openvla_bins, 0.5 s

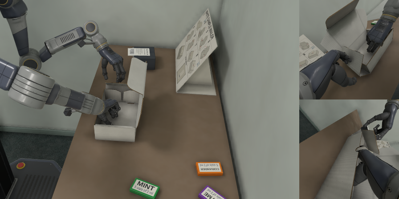R -153 89 1289, 39 72 58, 7 -65 76, 48, tips 13 17 124, 21 79 124, 6 83 125, -10 41 65, -21 39 58. L -165 -94 1389, 1 91 42, -86 -21 47, 55, tips 15 -11 124, 24 -80 125, 6 -82 126, -10 -40 66, -21 -39 60. Base. Camera 895, 4 -78 -62

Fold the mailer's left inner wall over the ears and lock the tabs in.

128 128 128 128 128 128 149 128 128 128 128 128 128 128 128 128 128 128 128 128 128 128 135 131 120 135 196 153 150 128 128 128 129 127 128 128 128 128 128 128 128 128 128 128 128 128 128
